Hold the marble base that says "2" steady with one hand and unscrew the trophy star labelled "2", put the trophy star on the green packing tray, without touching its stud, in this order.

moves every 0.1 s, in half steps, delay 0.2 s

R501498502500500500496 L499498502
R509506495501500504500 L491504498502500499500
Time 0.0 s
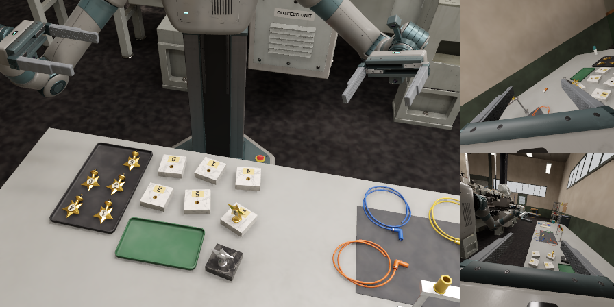C546 R418633455598507483483500402128e357694520 L580647431447507416422536552128e625692556

R527514484505500511491 L477514494506500500493
R557532465513502525500 L454530484515500500500
R588550446521504538491 L426548475521502500495
R611566429526506549500e504440413 L407560466527502499500
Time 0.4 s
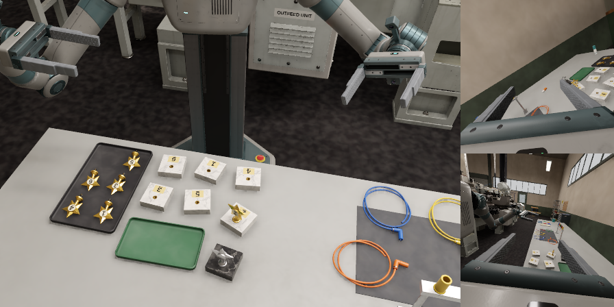C546 R420634454598510483483501401115e357693519 L578648430447509416422535552121e625692555

R621572422528508554491e521434392 L396568463530500498495
R624574419529510556500e540428376 L393570462532500497500
R624576419527512559491e557428371 L391572462532500497494
R624574419527514559500e579426367 L392572464532500497500
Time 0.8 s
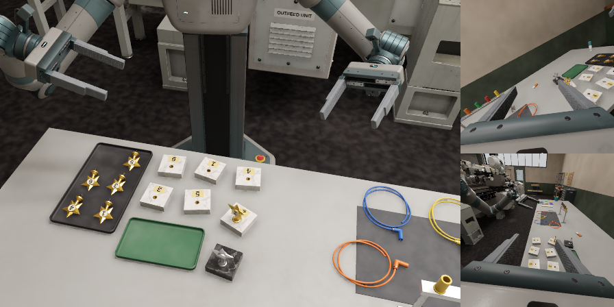C546 R440646440590541485478512403097e359682502 L561659423447523419423526558110e624691543

R624572417525516559491e599424366 L390572465533498499495
R622572417525516559500e615424371 L390570465532498497500
R622570417523518560491e629414376 L390570463532498497495
R623568419521518560500e621392386 L390570463532498497500
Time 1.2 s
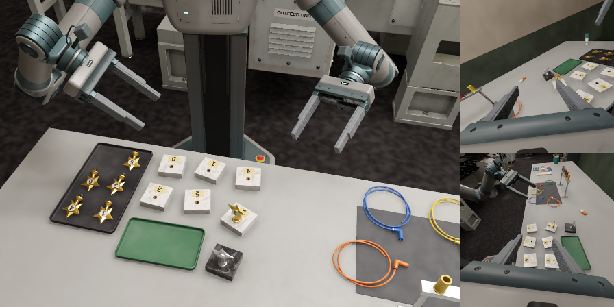C546 R460658427571569488467518407079e372671481 L544671417448538424423516561099e616696526

R621568420520520561492e630382396 L390570465532496497495
R617568421517520560500e640370406 L393568466530496498500
R612566420515522558493e662378420 L395566468530496496500
R605566424512522557500e682396440 L411556471526496495500
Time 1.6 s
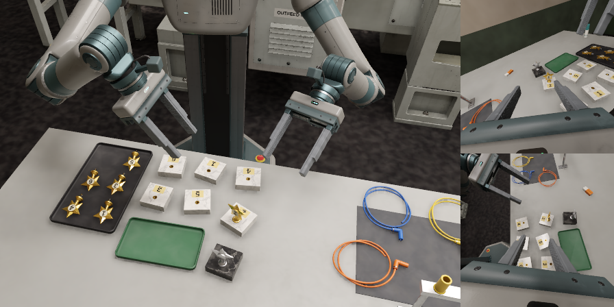C546 R479670413544590494453517413062e393653463 L526683411450552431422507562089e602700510

R599566430511520553495 L432542480520496496500
R587564440507518546500 L457524489
R573564450505514540500 L476510496
R556554463502512530500 L490502501502500499500
